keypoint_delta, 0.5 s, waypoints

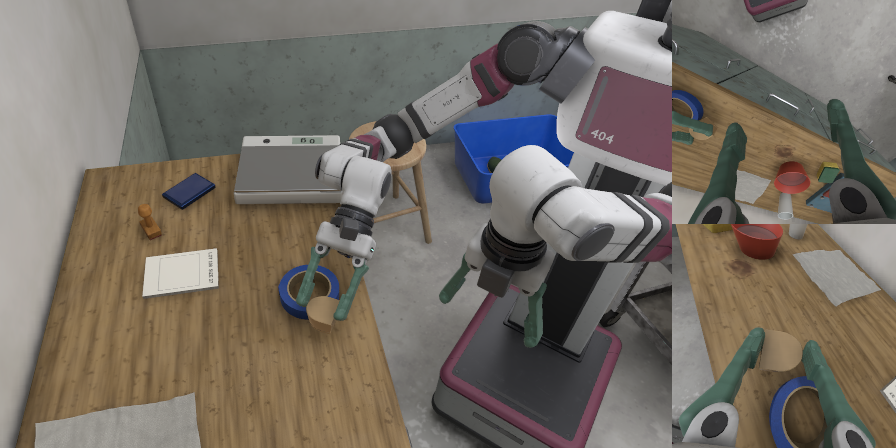R -17 672 510, -35 58 -74, -90 0 43, 48. L 198 555 409, 0 100 0, 82 0 -58, 100. Camera 756, 0 70 72, 100 0 0

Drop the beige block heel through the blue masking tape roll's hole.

R478507583466500508490499513 L501500500499500499499500499
